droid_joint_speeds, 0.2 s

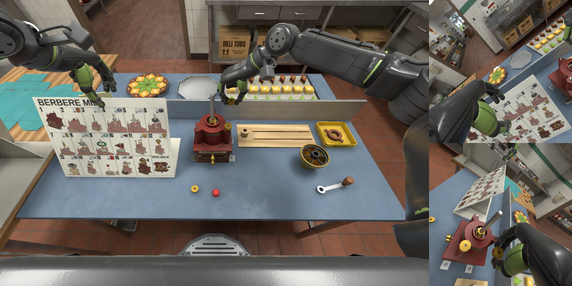R joints 93 32 -92 81 110 -56 -30, 544 -54 237, 1 0 -100, 27 96 1, 19, tips 15 28 124, 24 62 126, 6 61 125, -10 43 56, -22 42 51. L joints 116 70 -95 123 78 -79 54, 443 275 343, 0 0 -100, -100 0 0, 42, tips 15 -18 125, 24 -75 126, 6 -75 125, -9 -40 66, -21 -39 60. Torso joints 462. Base. Head 0 54. Camera 96 1 621, 58 0 -81, 0 -100 0

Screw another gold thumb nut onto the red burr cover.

[0.00, -0.75, 0.17, -0.88, 0.30, -0.37, -0.66, 0.95, 0.000, 0.000, 0.000, 0.000, 0.000, 0.000, 0.000, 0.000, 0.000, 0.000, 0.000, 0.000, 0.000, 0.000, 0.000, 0.03, -0.01, 0.02, -0.01, 0.03, -0.03, -0.01, 0.56, 0.000, 0.000, 0.000, 0.000, 0.000, 0.000, 0.000, 0.000, 0.000, 0.000, 0.000, 0.000, 0.000, 0.000, 0.000, -0.014, 0.000, 0.000, 0.00, 0.00, 0.00]
